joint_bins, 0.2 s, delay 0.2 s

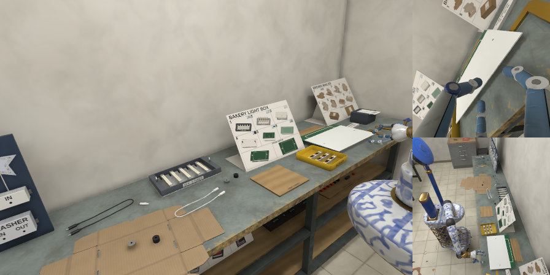R joints 75 71 0 69 91 66 42, 449 -551 74, 95 -2 -30, -30 -1 -95, 58, tips 0 -7 146, 45 26 147, -45 26 147. Torso joints 586. Base. Camera -112 771 594, 82 -44 -36, -50 -86 -10

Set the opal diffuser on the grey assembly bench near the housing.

128 129 132 134 132 128 120 108 128 128 128 128 128 128 128 128 128 128 128 128 128
